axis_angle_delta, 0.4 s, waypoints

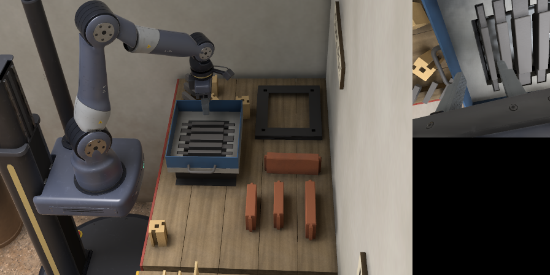R 379 212 163, 1 -1 -100, 8 -100 1, 49. Base. Camera 642 -1259 1465, -13 71 -69, 99 11 -8

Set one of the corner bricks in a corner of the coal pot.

position: -0.5 10.1 0.1; rotation: -0.01 0.02 1.00 20.7; gripper: 6.3
base: 0.0 0.0 0.0
